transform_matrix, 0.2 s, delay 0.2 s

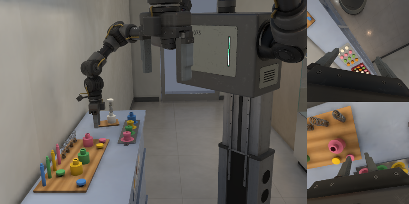R 243 -628 95, 0 0 -100, -69 -73 0, 40. L 576 236 524, 0 0 -100, 0 100 0, 110. Base. Camera 1051 741 657, -63 -73 -28, -75 66 -3
right matrix: 0.727 -0.686 0.000 0.243 -0.686 -0.727 0.002 -0.628 -0.001 -0.002 -1.000 0.095; gripper: 0.040
left matrix: -1.000 0.000 0.000 0.576 0.000 1.000 0.000 0.236 0.000 0.000 -1.000 0.524; gripper: 0.110
base: 0.000 0.000 0.000

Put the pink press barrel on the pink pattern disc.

right matrix: 0.727 -0.686 0.003 0.317 -0.686 -0.727 0.001 -0.604 0.001 -0.003 -1.000 0.093
